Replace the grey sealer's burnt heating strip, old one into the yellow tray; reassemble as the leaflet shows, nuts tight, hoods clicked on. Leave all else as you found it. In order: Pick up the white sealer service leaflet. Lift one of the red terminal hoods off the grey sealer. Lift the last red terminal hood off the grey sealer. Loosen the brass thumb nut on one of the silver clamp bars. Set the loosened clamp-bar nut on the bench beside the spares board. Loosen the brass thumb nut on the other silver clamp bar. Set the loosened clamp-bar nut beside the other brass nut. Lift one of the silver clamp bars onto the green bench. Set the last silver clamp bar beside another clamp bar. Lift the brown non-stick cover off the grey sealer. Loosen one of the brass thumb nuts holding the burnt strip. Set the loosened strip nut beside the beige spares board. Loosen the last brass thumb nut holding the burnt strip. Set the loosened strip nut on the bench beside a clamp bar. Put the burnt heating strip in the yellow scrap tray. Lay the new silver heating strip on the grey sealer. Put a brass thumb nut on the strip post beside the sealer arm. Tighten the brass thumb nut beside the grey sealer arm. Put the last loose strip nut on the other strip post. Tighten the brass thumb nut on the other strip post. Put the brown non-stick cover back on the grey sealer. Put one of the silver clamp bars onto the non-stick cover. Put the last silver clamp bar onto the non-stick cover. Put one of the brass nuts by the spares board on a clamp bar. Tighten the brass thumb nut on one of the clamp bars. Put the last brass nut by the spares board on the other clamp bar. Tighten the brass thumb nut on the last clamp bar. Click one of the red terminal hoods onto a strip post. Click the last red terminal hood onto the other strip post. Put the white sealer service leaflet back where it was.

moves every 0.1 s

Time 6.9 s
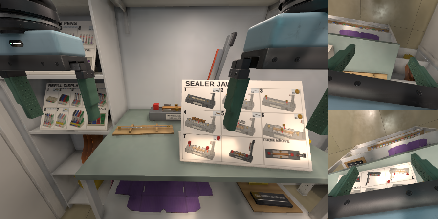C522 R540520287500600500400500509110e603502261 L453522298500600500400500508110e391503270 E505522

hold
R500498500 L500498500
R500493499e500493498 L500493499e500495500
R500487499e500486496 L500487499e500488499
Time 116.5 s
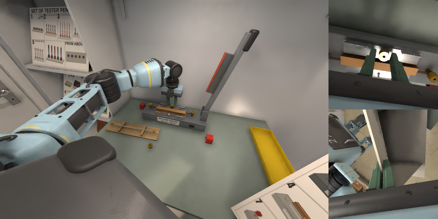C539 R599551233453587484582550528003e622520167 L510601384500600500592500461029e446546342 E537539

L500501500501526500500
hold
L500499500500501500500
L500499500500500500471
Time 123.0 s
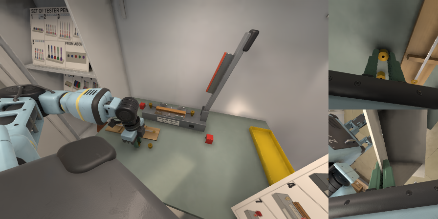C539 R599551233453587484582550528003e622520167 L467617329500600500529499596020e391549324 E537539

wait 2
L500502500
L500501500500500500513
hold
L500500500
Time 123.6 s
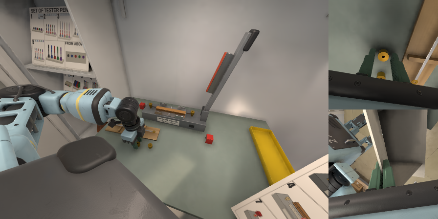C539 R599551233453587484582550528003e622520167 L467617329500600500529500596033e391550324 E537539

hold
L500498500
L501492501e501494501
L504485503
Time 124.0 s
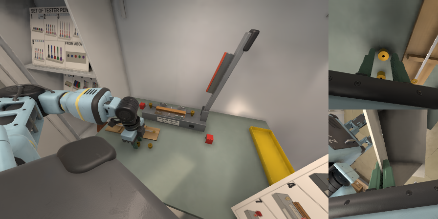C539 R599551233453587484582550528003e623520167 L467616329500600500529500596033e391549324 E537539

L513480508
L522480514
L531480520
L537480523
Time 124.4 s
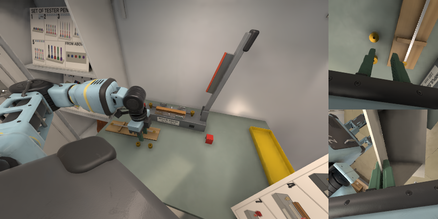C539 R599551233453587484582550528003e623520167 L476607335500600500529500596033e399547329 E537539

L539481525
L540483525500500500487
L540485525e541493516
L539486525e541491513
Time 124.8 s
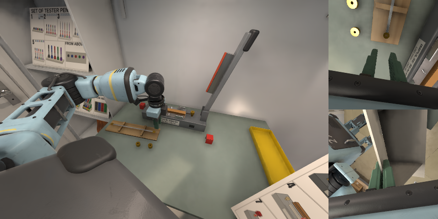C539 R599551233453587484582550528003e622520167 L493600346500600500529500596020e417545338 E537539

L540486525
L540487525
L537490524
L533491522
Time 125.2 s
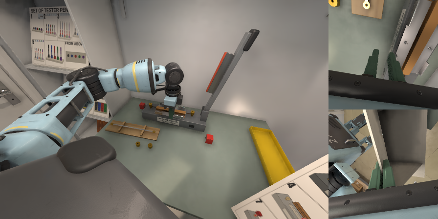C539 R599551233453587484582550528003e622520167 L510594357500600500529500596020e435543341 E537539

L525494517
L518497512
L509499506
hold
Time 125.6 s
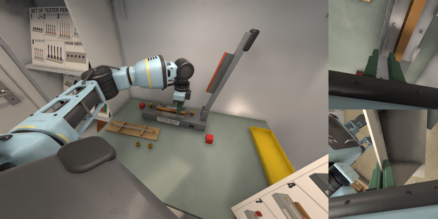C539 R599551233453587484582550528003e622520167 L519592362500600500529500596020e445542342 E537539

hold
hold
L500508500
L500517501e499504500
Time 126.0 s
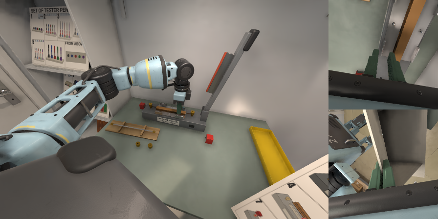C539 R599551233453587484582550528003e622520167 L519593362500600501529499596020e445543342 E537539

L499521501499501500500
L499518500
L500516499
L500511500
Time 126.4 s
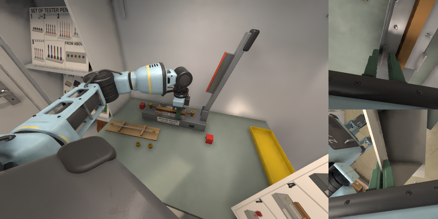C539 R599551233453587484582550528003e623520167 L518602362500600500530500595020e444546342 E537539

L500506500
L500502500
hold
L500500500500500500480
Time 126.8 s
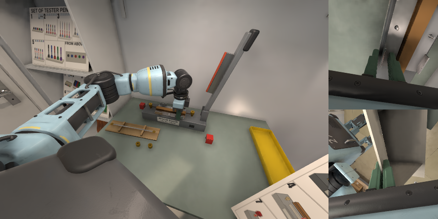C539 R599551233453587484582550528003e622520167 L519603362500600500530500595020e444547342 E537539

hold
hold
hold
hold
hold
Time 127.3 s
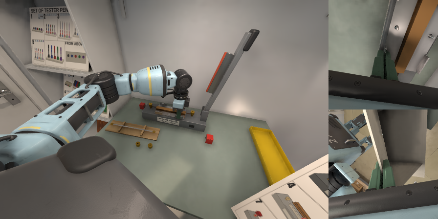C539 R599551233453587484582550528003e622520167 L519603362500600500530500595002e444547342 E537539

L500493500
L500486499
L501484497
L503488492
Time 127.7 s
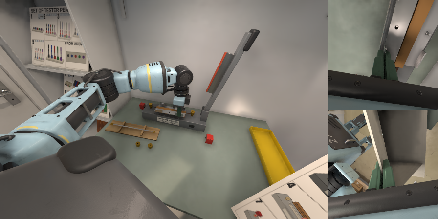C539 R599551233453587484582550528003e623520167 L519598361500600500530500596002e444545342 E537539

L508493481
L514499469
L518505460e512500499
L520510455e516501499
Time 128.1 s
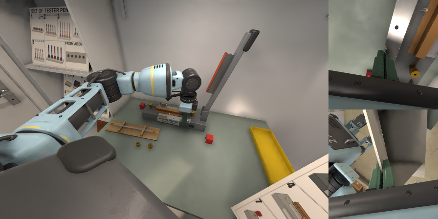C539 R599551233453587484582550528003e623521167 L525599347500600500530500595002e448545342 E537539

L520513454e519505498
L520517454e523508497
L520517456
L519520457
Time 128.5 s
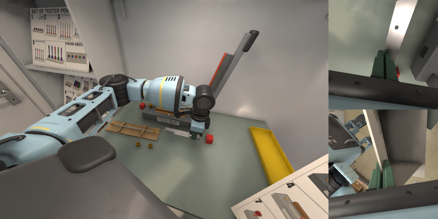C539 R599552233453587484582550528003e623520167 L534607328500600500530500595002e457548341 E537539

L518521460
L515522465500500501500
L510522476
L506519487
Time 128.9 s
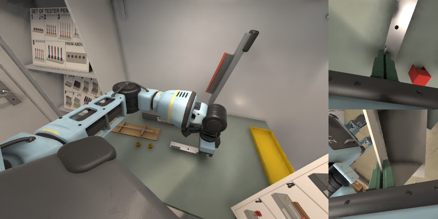C539 R599551233453587484582550528003e622520167 L540616315500600500530500595002e466554338 E537539

L502515496
L500511499
hold
hold
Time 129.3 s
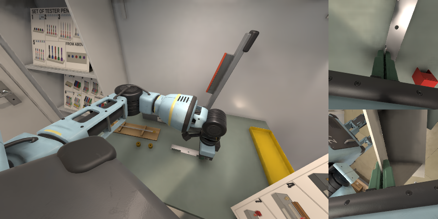C539 R599551233453587484582550528003e623521167 L540619315500600500530500595002e468556338 E537539

L500504500499500500500
hold
hold
L500502500e500497501
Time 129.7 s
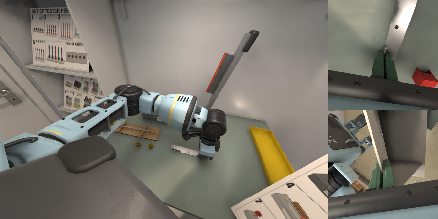C539 R599551233453587484582550528003e623521167 L540619314500600500530500596002e468556337 E537539

L500500500500500500513
hold
hold
hold
L499498500
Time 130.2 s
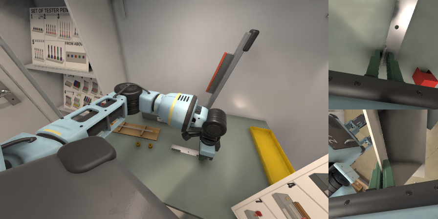C539 R599551233453587484582550528003e622520167 L540619314500600500530500596015e467555337 E537539

L499491500
L500483502
L498476508
L496473516
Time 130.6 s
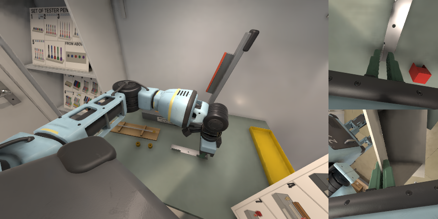C539 R599551233453587484582550528003e622520167 L540612316500600500530500596015e466552338 E537539

L493473528
L491475539
L490479545
L490484546500500500505e486489503
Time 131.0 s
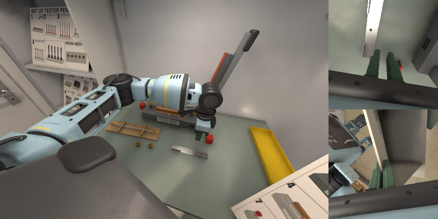C539 R599551233453587484582550528003e623520167 L536601331500600500530500596015e460547340 E537539

L490486547
L489488548
L489490548
L489491548
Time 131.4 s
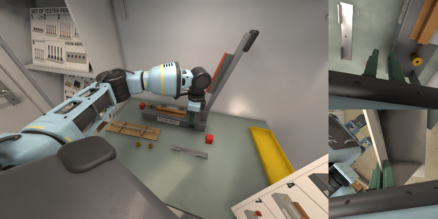C539 R599551233453587484582550528003e623520167 L532596352499600499529501596020e456544341 E537539

L490492549501500499500
L490493548
L490495545
L491496540
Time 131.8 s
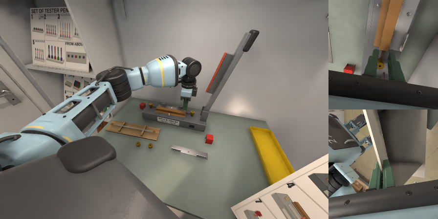C539 R599551233453587484582550528003e623520167 L527593373500600499529501596020e457543341 E537539

L493498531e510495498
L495499522
L498499511
hold
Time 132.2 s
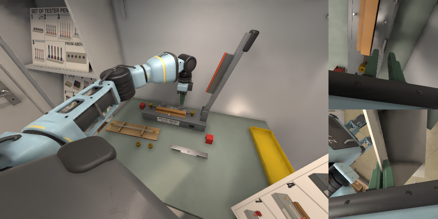C539 R599551233453587484582550528003e623520167 L525593382500600499530501596020e461542340 E537539

hold
L500500500
L500502500
L500509500
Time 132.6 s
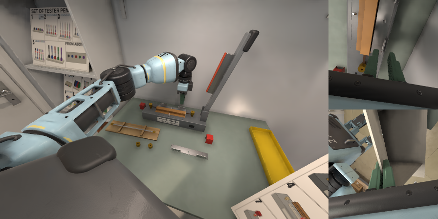C539 R599551233453587484582550528003e623520167 L525593383500600500529500596020e461542340 E537539

L500517500
L500520500500501500500
L500520500
L500517500
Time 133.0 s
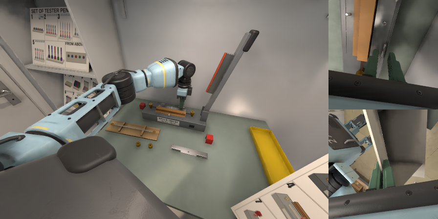C539 R599551233453587484582550528003e623520167 L525600382500600500530500595020e461546340 E537539

L500513500
L500506500
L500502500
hold
L500500500500500500480
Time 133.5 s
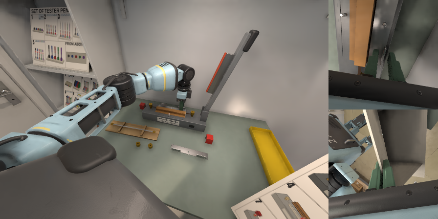C539 R599551233453587484582550528003e623520167 L525604383500600500530500595020e461547340 E537539

hold
hold
hold
hold
hold
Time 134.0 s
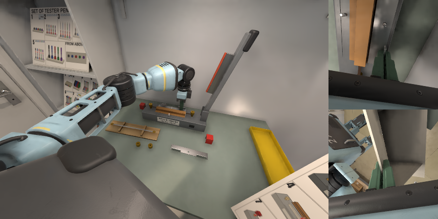C539 R599551233453587484582550528003e623520167 L525604383500600500530500595002e461547340 E537539

L500492500
L500485499
L499484495
L498487488
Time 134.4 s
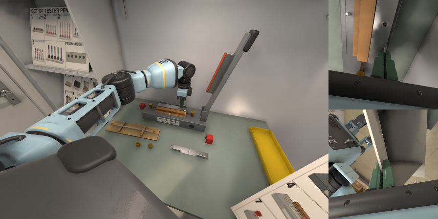C539 R599551233453587484582550528003e623520167 L525599382500600500530500595002e460545340 E537539

L497491475e483493504
L498495462e478495504
L499499452e479499503
L501501447e483501501
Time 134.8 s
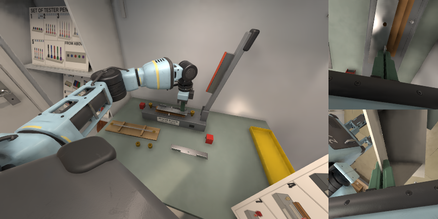C539 R599551233453587484582550528003e622520167 L524597366501600501530499595002e451543341 E537539

L503504446499500501500e490502500
L505506445e498503500
L506508445e503504500
L508508447e507504500
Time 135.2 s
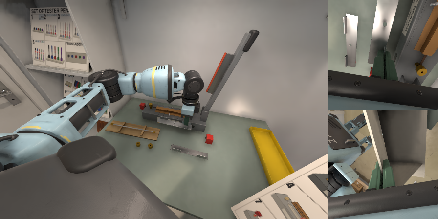C539 R599551233453587484582550528003e623521167 L526599343500600500530500595002e449545342 E537539

L509510446e513505499
L510511447e517506498
L512513448e523507496
L512518450e526510495
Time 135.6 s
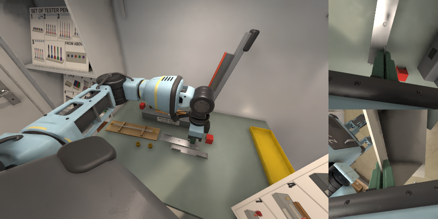C539 R599551233453587484582550528003e623520167 L531604320500600500530500595002e456547341 E537539

L513521454e527512494
L512524460499499501500e526514493
L509523474
L505522486500500500500
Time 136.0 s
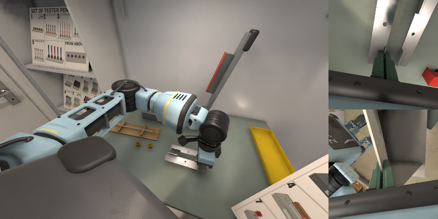C539 R599551233453587484582550528003e622520167 L535614304500600500529500596002e467553338 E537539

L502517495
L500512499
L500506500
hold
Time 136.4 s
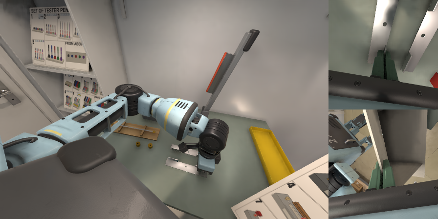C539 R599551233453587484582550528003e623520167 L536619303500600500530500596002e468556337 E537539

hold
L500501500
L500501500500500500513
hold
L500500500
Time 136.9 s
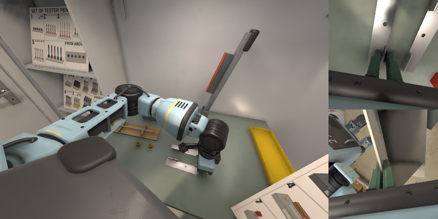C539 R599551233453587484582550528003e623520167 L536619302500600500530500596015e468556337 E537539

hold
L500498500
L500492500
L499484502
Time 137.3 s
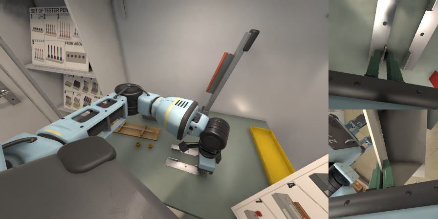C539 R599551233453587484582550528003e622520167 L536616302500600500530500596015e468555337 E537539

L496480511
L493480521
L490481533
L487481543
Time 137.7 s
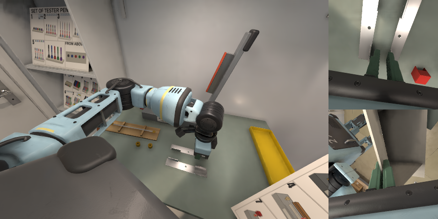C539 R599551233453587484582550528003e622520167 L533608314500600500530500596015e462551339 E537539

L485483548e472487506
L485485549500500500523e473488505
L485485550e477490503
L485487549
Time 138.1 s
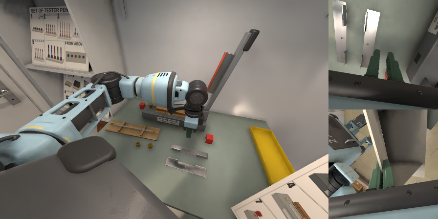C539 R599551233453587484582550528003e623521167 L526601335500600500530500596015e451546341 E537539

L485486550
L484489549
L485489549501499500500
L485490549
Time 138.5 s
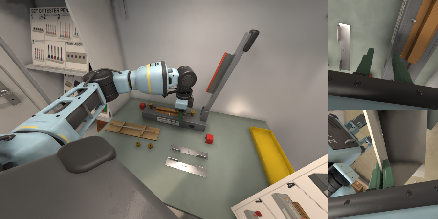C539 R599551233453587484582550528003e623520167 L520597356500600500529500596038e444544342 E537539

L486491547
L487493543e500493500
L490495533
L493496523
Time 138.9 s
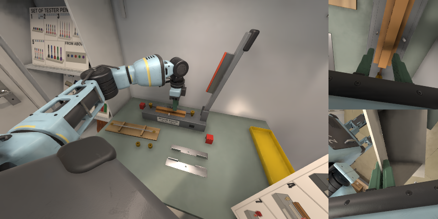C539 R599551233453587484582550528003e622520167 L514594373500600499529501596038e444542342 E537539

L496498512
hold
hold
hold
L500509500
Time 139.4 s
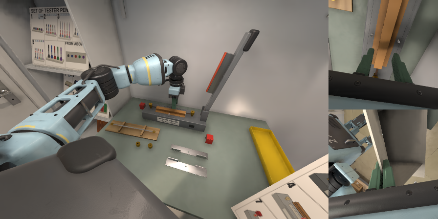C539 R599551233453587484582550528003e622520167 L514593375500600500529500596038e444542342 E537539

L501517499500501500500
L501520499
L501519500
L500516500
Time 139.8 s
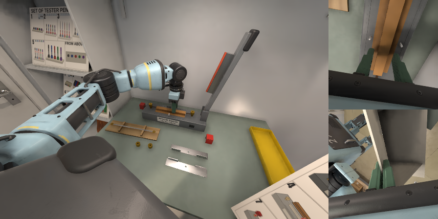C539 R599551233453587484582550528003e622520167 L514601375500600500530500596038e445546342 E537539

L500512500
L499506500
hold
L500500500
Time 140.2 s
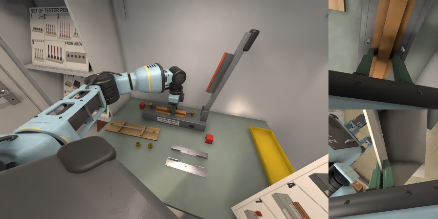C539 R599551233453587484582550528003e622520167 L514604375500600500530500595038e444547342 E537539

L500500500500500500462
hold
hold
hold
